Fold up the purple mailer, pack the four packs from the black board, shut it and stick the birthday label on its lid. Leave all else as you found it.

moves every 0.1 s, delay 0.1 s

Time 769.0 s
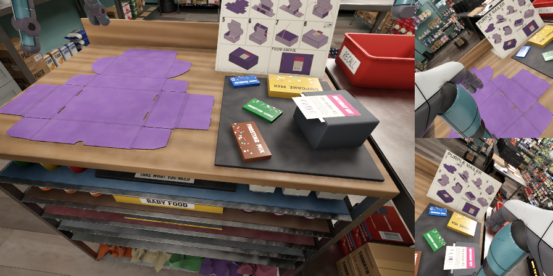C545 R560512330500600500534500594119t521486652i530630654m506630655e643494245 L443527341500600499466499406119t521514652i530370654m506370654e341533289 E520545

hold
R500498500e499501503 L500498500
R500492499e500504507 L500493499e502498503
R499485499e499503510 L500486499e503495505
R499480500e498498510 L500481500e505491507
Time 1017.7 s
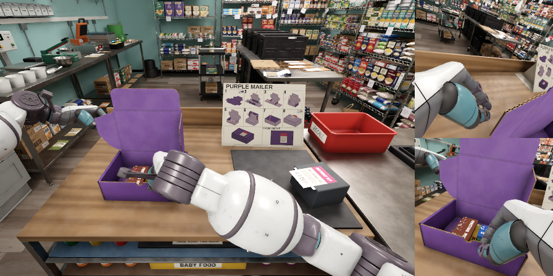C532 R460610361458589516502483599000t522555652i524572654m509554581e586614304 L408596418576564488484500401000t521449653i531435655m505437654e359571287 E500531

L500499500
hold
R500503500 L500500495
R500509500 L499500485
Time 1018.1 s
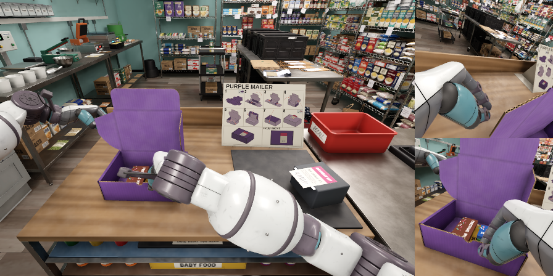C532 R460610361458589516502483599000t522555652i524572654m509555579e586615304 L408595417576564488484500401000t521449653i531435655m505437654e358571286 E500531

R500510499 L498500476500499500500
L497500469501496500500
R499509500 L498502466500492500500
L500502466500487499500e467487450
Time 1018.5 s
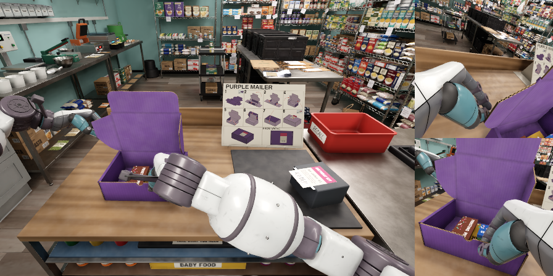C532 R460611362458589517502482598000t523557651i524573654m509555579e586616303 L407596405576565493491500400000t521449652i531435655m505437654e347570272 E500531

L504503469500483499500
L508503472502482499500
L513503477503483498500t502490497i499509497m501503498
L515503484504485498500t503481493i499515494m501507497
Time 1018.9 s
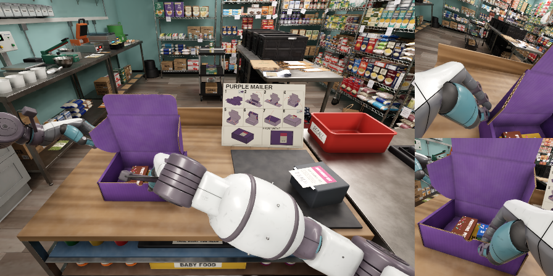C532 R461611362458589517502482598000t523557651i524573654m509555579e586616304 L410596394576564514517502401000t520446652i531434655m506437654e337563253 E500531

L515501488505487498500t503479491i499517493m501508496
Rt500518492i504476491m500501499 L515500492505489499500t502487494i499512495m500505497
L517499495505490499500t501494497i498507497m500502499
L517500497504491499500t500502500i498501500m500499501
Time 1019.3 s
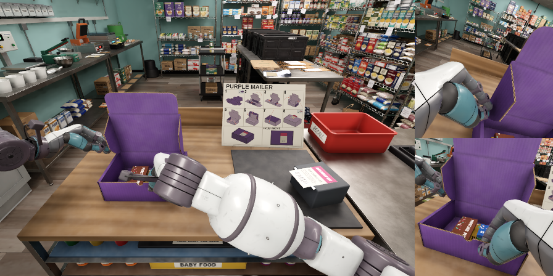C532 R461611362458589517502482598000t523557651i524573654m509556579e586616303 L416596390573561532534509406000t521446651i532435654m506438653e334561247 E500531

L517500499504490499500t500502500i499500500
L519499503506488499500m500499500e506528503
L521498507507486499500e511538509
L522498512507484500500e516542517
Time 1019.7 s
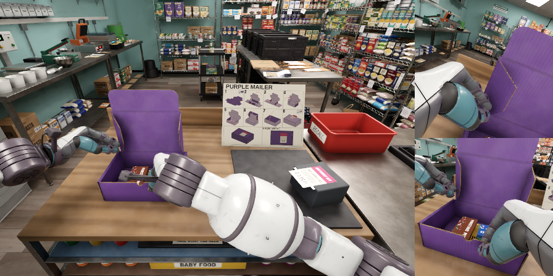C532 R460611362458589517502482598000t523557651i524573654m509556578e586616304 L424596391566557548549515414000t520449652i531435655m506437654e337571248 E500531

L522498516508483501500i500501500
L519500521508483501500
L516502524507483501500
L512502524505488501500
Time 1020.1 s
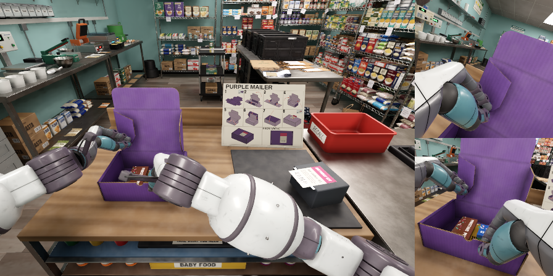C532 R460611362458589517502482598000t523557651i524573654m509556578e586616304 L431595399552552568567524430000t520450652i531436655m506436654e346588258 E500531

L509502521
L505501515501498500500
hold
hold
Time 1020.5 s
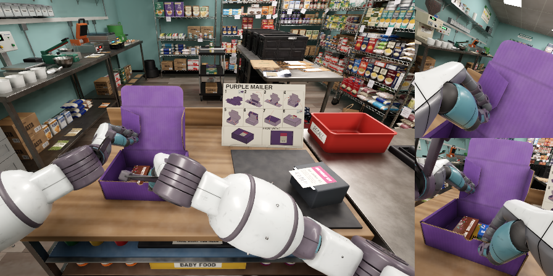C532 R460611362458589517502482598000t523557651i524574654m509556578e586616303 L434595404549551571570526433000t520450652i531437654m506436654e351593263 E500531

Ri505475489
hold
hold
L490501493496507500500
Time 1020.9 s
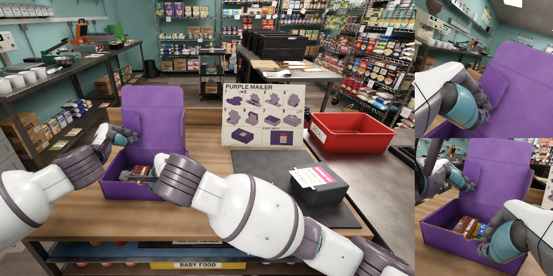C532 R461611362458589517502482598000t525557651i528574654m509556578e586616303 L433595404548551571570526434000t520450652i531437654m506436654e351593263 E500531

R498506500t498513494i500481493 L480501482493514499500e469460471
R498500500t499505498i500494498 L471500478492517499500t501500500i501497500m500499500
R498495500t499500500i501500500 L470501481492518499500t500503500i501495500m500497500
R499495500i501501500 L472500489493516499500t500507500i501490501m500493500
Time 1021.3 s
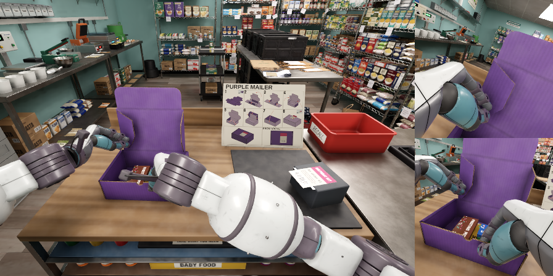C532 R461611362458589517502483598000t524555652i527575655m509556578e586615304 L425595394563557553553518417000t520451652i532434654m506435654e339576251 E500531

Rt500500499 L475498496494513500500t500507501i499492501
Rt500500499i500500499 L478498499494512500500t501504501i499496501
Rt500498500i500502500 L479495502495511499500t501502501i499499500m500497501
Rt500490501i499507500m500499504 L480492505495510499500t501500500
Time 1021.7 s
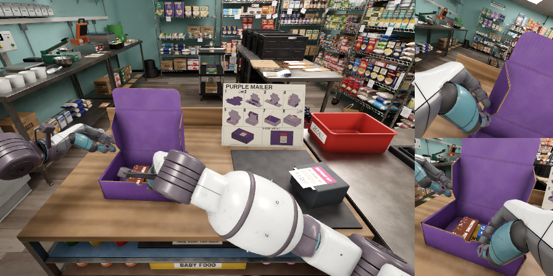C532 R460610362458589516502483598000t524554651i527577654m509556578e585615304 L415594392572559536538510408009t521457653i531427655m506429654e335563246 E500531

Rt499484501i497508500m500498509 L482492506495509499500i499500499
Rt498487501i496505500m500498509 L483490508496510499500t500501500m500499500e503503508
Rt498492501i497500500m500500507 L483485513494512498500e508516516
R501497500m500500505 L484482518493514497500t500502501i500498500m500497500e513519528
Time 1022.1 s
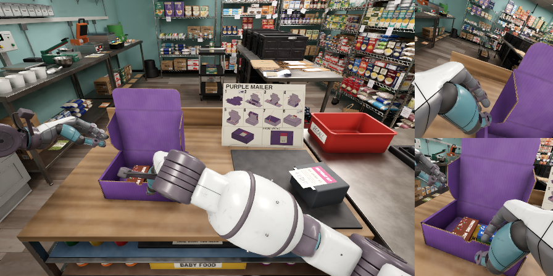C532 R460610362458589516502483598010t522538653i523583654m509554588e585615304 L408589395578560521524503403011t521458653i530427654m506427655e336564251 E500531

R505481501i500497500e503490507 L489483525491515498500e520515542
R510468500501500501500m500500503e505484510 L495487530490516499500t501501500i500498500e527510555
R507475495506501505500i500498500 L502490534489516500500t501502500i500497500m500498500
R500494488511502508500t500501500i499500500 L506496535488515501500t500501500i500499500m500499500
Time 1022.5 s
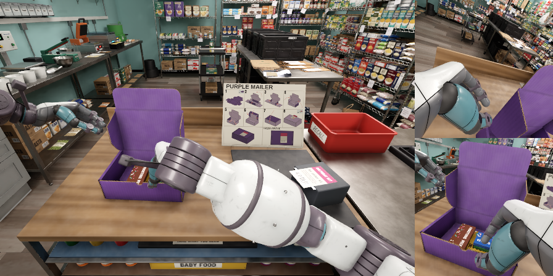C532 R463600361456587520503479598010t522537653i523581655m509554592e588612305 L405583406581558493500488401015t521460653i530424654m506424655e348568272 E500531

R496501486514502510500t500504500i500497500 L508497534488513502500t500503500i500497500m500497500
R496503487514501510500i500496500 L509497532489512502500t500501500i500499500m500499500
R496504487513501510500t499504500 L512497530490511502500t500504500i500497500m500496500
R495503487513502510500t499504500i500496500e506523475 L517497528492510502500i500497500
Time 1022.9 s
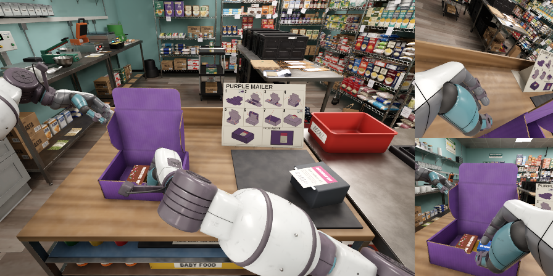C532 R461600356445575537509461592004t522541653i523577655m509554593e591622296 L409581419578555469481473406020t521462653i530422654m506422655e369563300 E500531

R493505488513502510500t500504500i501496500 L525496525494508503500
R489508489512501510500t500504500i500496500 L535496521496505503500t500503500i500497500m500497500
R483513493510501508500t500504500i500496500 L543497515497502502500
R474517499507501505500t500504500i500496500e481520486 L547497508t500504500i500496500m500496500
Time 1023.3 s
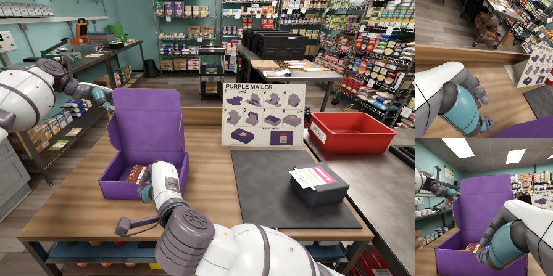C532 R456602352438560550517448584000t521546653i524572655m509554593e589632286 L422579427574553458473466410028t521466653i530418654m506417655e389556316 E500531

R467522507504500503500t500504500i500496500e475514494 L548499500t500502500i500498500m500498500e494509496
R465525515t500504500i501496500e472510499 L547501491501500501500t500504500i500496500m500497500
R473519515t500503500i501496500e477506501 L535502484t500502500i500498500
R487509508t500501500i500498500e488503501 L516502479501499500500t500505500i500496500m500496500
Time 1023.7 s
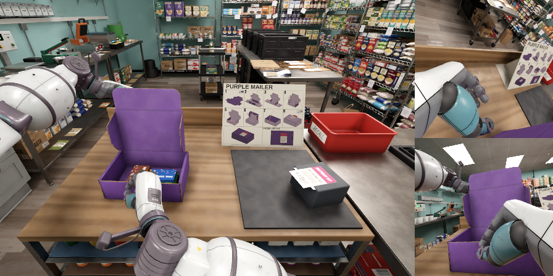C532 R443611357436557552519446582000t522550653i525568655m509554593e579636285 L442579424573554458473466410035t521470653i530414654m506414655e386560312 E500531

Rt501508498i501492498m500500499e498501500 L503503476502498499500t500502500i500498500m500498500
Rt502517494i503483494m500500496 L499502475502498499500t501505500i500496500m500496500
Rt502520493i503481493 L498503476502498498500t501502500i500498500m500498500
Rt501512496i502489496m500500496 L498505477504497498500t500505500i500496500m500496500
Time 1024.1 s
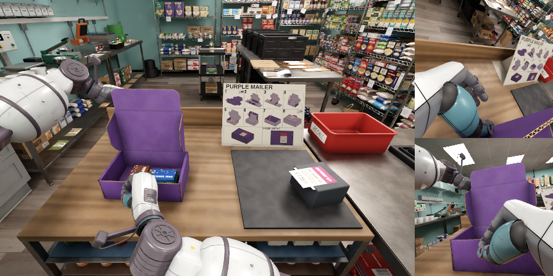C532 R442612358436556552519446582000t521552653i525566655m509554589e578637285 L443580414574555461475469408043t522474653i530410654m506410655e373566303 E500531

Rt500504499i500497499m500500496 L497507478506497498500t500502500i500498500m500498500
Rt501502499i501498499m500500496 L497508478507497498500t500506500i500496500m500496500
Rt500502498m500500496 L498510480508496498500t499504500i500499500m500499500
Ri501498499 L499511481508496498500t499508500i500496500m500496500
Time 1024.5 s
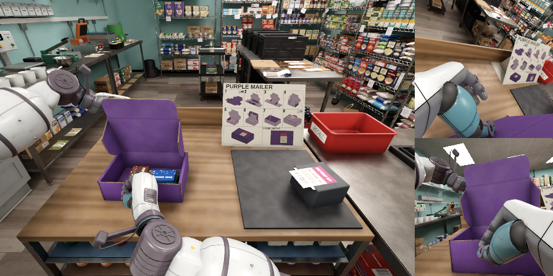C532 R442612358436556552519446582000t521550653i525566655m509554584e578637285 L442583406577557471479479404049t523476653i530406655m506406655e361571290 E500531

Rm500500499 L499513483508497499500t498506500i500498500m500498500
Rm500500501 L499513486508497501500t498510500i500495500m500495500e483504478
L499513489508497502500t497506500i500499500m500499500e485501480
Rt500503499 L499514490508497503500t497509499i500496500m500496499
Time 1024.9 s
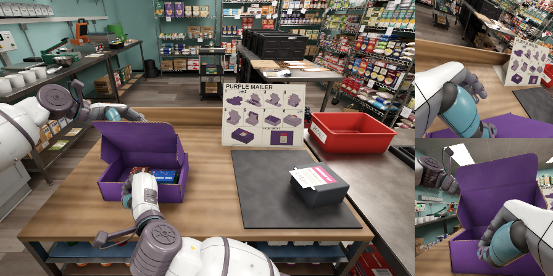C532 R442612358436556552519446582000t521550652i526566655m509554584e578637285 L442588400577561482484490402059t523482653i530403655m506402655e354573280 E500531

Rm500500501 L499516492507497503500t497506499i500498500m500498499
L498517493507496504500t497509500i500495500m500495500
L498513496506497503500t497510500i500494500m500494500
L499508498t497509500
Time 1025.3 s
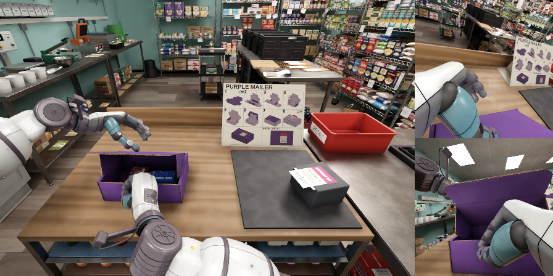C532 R442612358436556552519446582000t521550652i526567655m509554585e578637285 L441594397574566491489499401072t522489653i530397655m506397654e350574274 E500531

Lt497508500
Lt497506500
Ri500499500
Lt498502499
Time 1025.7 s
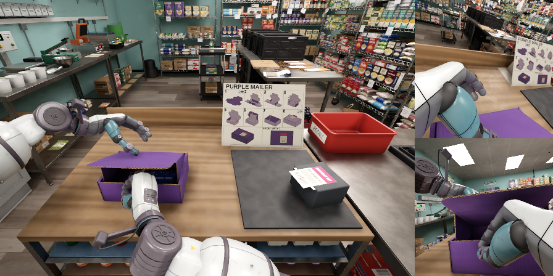C532 R442612358436556552519446582000t521550652i526566655m509554585e578637285 L441594397574566492489500401078t521494653i530395655m505395654e350575274 E500531

R502500490 Lt498501499
R506499472e506508488 L500501499t498500500
R509496460e508510485 L500504499498498503500t498503500i500496500m500497500
R509492459e506509486 L501510501495495507500
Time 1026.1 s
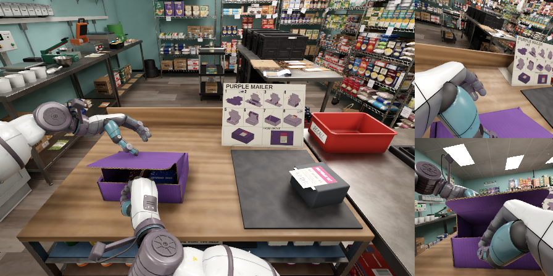C532 R445611348436556552519446582000t521550652i525567655m509554585e580639281 L441595397573567492491498400080t521494653i530394655m505394654e350574274 E500531

R506486468e501505493 L501514502492495508500t498504500i500496500m500496500
R503480479e495500502 L500517503490496507500m500497500
R498476493e490496510 L500517502489497505500
R493475506e486492516 L500516501487498502500t499500500
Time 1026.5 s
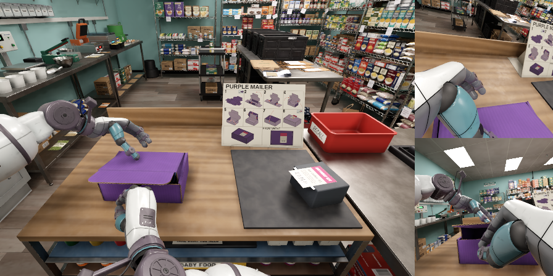C532 R446603338436556552519445582000t521550652i525567655m509554585e578640281 L441601397568572485497483402088t520498653i530390655m505390654e352571278 E500531

R488481518500500500500e484490519 L500516500486499500500t501498500i499500500m500501500
R484489528e484489518 L500516501486499499500t501494500i499503500m500502500
R486500526e489493511 L500513501490500499500t501490501i500505500m500503500
R494509514e498499501 L500506501496500499500t500497500i500499500m500499500
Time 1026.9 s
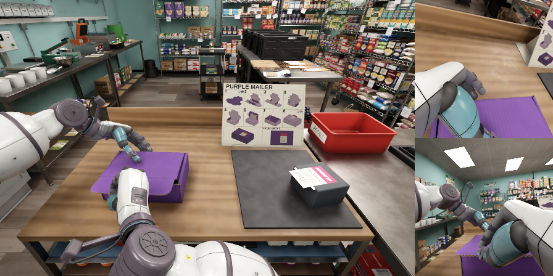C532 R440598347436556552519446582000t521549653i525567655m509554585e572636288 L441607397569567472498463407081t523493653i530393655m505392654e356572283 E500531

R499516505t502513496i502489496e504505494 L501503499499500500500t498500500
R501517502t502523491i503480491m500500499e505506492 Lt497502500
R501518502t502527488i504477489m500501497e505506491
R501519501t502523490i503481491m500500496e505506491 Lt500501500m500503501
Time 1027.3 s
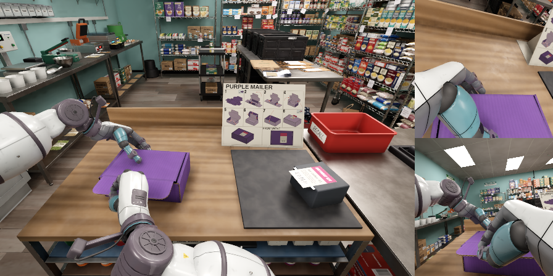C532 R440605348436556552519446582000t521550652i525564654m509555584e574638285 L441608397569566472498463407085t521494653i530390655m506387654e356572284 E500531

R501519499t501516494i503489496m500500496e505506491 Lm500504501
R501519498t501507497i502496499m500500496e505506490 Lm500505501
R500519496t499499499i500503501m500500497e504506490 L500500500497500500500
R500519495t499499499m500501499e504506490 L500498502490499500500m499505500
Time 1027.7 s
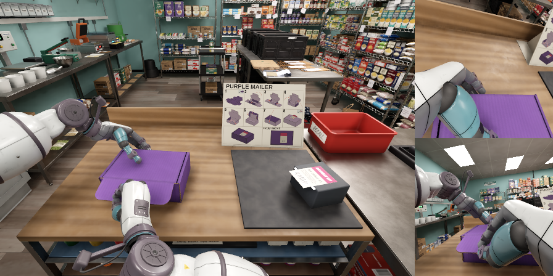C532 R440611347436556553519445582000t521551652i527567655m509555579e575640281 L441608397569566471498462408085t521494653i530390655m506388655e357572284 E500531

R500520495t500503499i500497499m500500503e504507489 L500497503486499499500
R500520495t501505499i501493497m500500506e504507489 L500497503484499498500m499506499
R500516495t501506499i501491497m500499506e503505491 L500497503484498496500
R500509497t501506499i500491497e502503495 L499497502484496495500m499506500
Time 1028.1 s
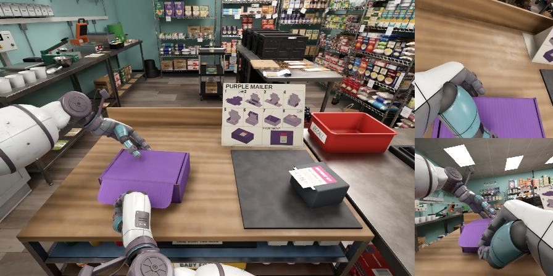C532 R440618345436556553519445581000t521552651i527566654m509555584e577643277 L441606398572556459498443418085t521494653i530390655m506388654e362571291 E500531

R500503504t501508498i500491497e501499501 L499497501488496496500
R500501514t501510498i500491497e501496506 L500498500494498498500
R501496520t502511497e500493510 Lm499508499
R502490521t501505499i500499500m500500496e499491513 Lm499510499
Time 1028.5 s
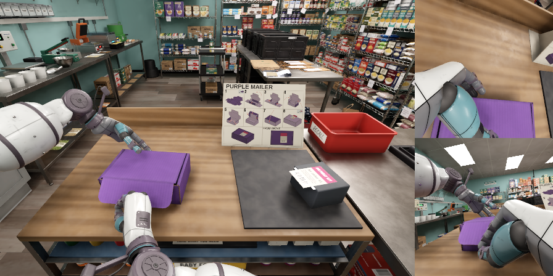C532 R440618349436556552519446582000t520551653i526564654m509554585e577641279 L441605399576548456498435424086t521494653i530390655m506386655e364571293 E500531

R501485518t501502499i500501500m500501497e498490514 Lm499511499
R501483514t501501499m500501499e498491513
R501481511m500500502e497491513 L500499499499500500500m500510500
R501479509i501500500e497491513 L500499499
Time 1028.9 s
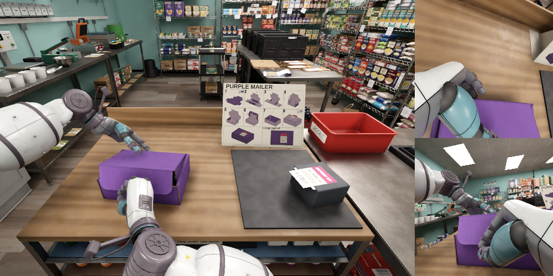C532 R440611355436556553519445582000t520550652i525567655m509555583e576638285 L441605399576548456498434425084t521494653i530390655m505389654e364571293 E500531

R500479508m500500502e496490513
R500479508e496490512
R500482508503500500500e499492509 Lm501507499
R501487508508500500500m500500501
